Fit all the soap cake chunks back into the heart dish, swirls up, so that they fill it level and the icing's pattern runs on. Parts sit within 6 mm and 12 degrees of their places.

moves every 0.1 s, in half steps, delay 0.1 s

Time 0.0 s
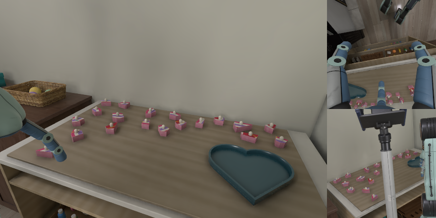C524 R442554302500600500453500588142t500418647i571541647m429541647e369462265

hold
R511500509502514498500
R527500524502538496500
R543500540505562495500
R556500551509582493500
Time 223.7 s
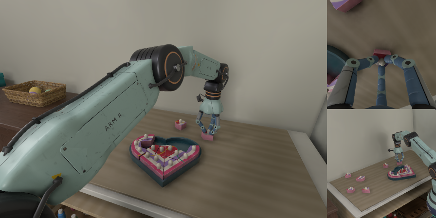C524 R550601425501600500600499492011t500487644i512507644m488507644e496522357

Rt500516491i478487485m521488486
Rt500516491i478488484m522488485
hold
Rm522489485
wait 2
R494486497500490500500
R487470494500478500500
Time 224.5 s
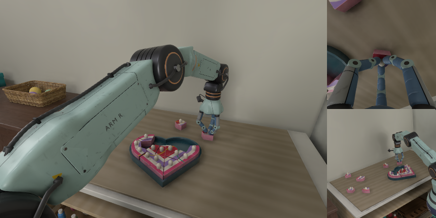C524 R550601425501600500600499492008t500489643i511506644m489506643e497522357

R471468488500456500500
R460478483500436500500
R454482482500426502500
R452482482500424502500
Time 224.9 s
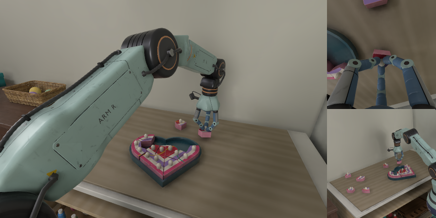C524 R544596422501600501597499523008t500489643i511506644m489506643e491513355

R452488482500424500500
R452492480500424500500
R454496480498426502500
R454498482498426502500
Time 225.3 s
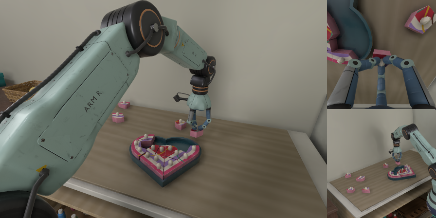C524 R533593417500600501563499578008t500489643i511506644m489506643e482500352

R454500484500424500500
R452500482500424500500
R452498480500424502500
R454498480500426502500
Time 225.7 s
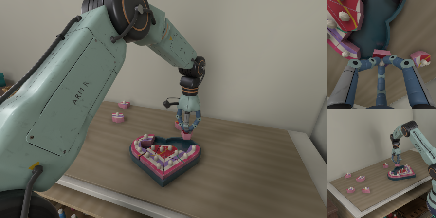C524 R524593414500600501517499599008t500489643i511506644m489506643e476494349

R454498482500424500500
R454496482500424500500
R454490482500424500500i477489484
R454484480500424500500
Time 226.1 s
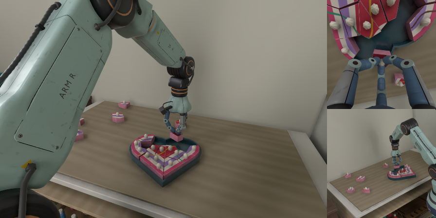C524 R512592409500600501454499589008t500489643i511506644m489506643e468487345

R454482482500426500500
R452482482500424502500
R452482482500424502500
R454482482500426500500m523490484
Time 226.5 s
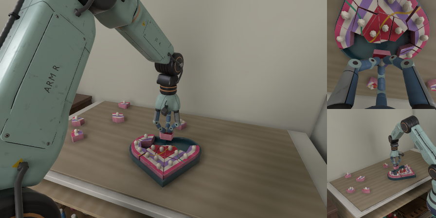C524 R503589405499600501417499555008t500489643i511506644m489506643e463483341

R452484480500424500500
R452490480500424500500
R458502483500432500500
R464512485500440500500
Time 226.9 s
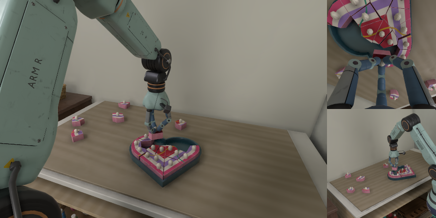C524 R491586401499600501400499495008t500489643i511506644m489506643e455477335

R473522491500456502500
R485526494500474502500
R494520497500488500500
R498508500
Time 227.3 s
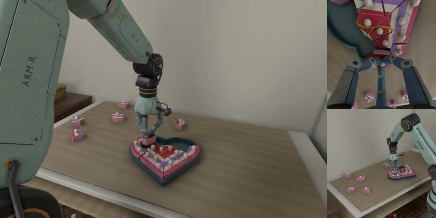C524 R486590398498600501406499467008t500489643i511506644m489506643e454477335

R500504500
hold
hold
hold
